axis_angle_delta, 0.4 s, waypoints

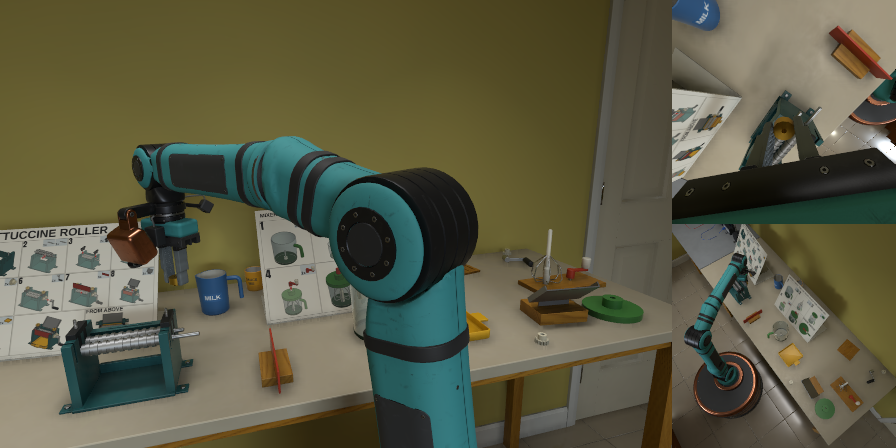R 654 162 193, 0 0 -100, -85 -52 0, 27. Base. Camera -181 274 472, 84 -49 -23, -51 -86 -3

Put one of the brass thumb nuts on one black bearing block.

position: -2.1 1.5 -0.8; rotation: 0.01 0.01 1.00 20.2; gripper: 0.0
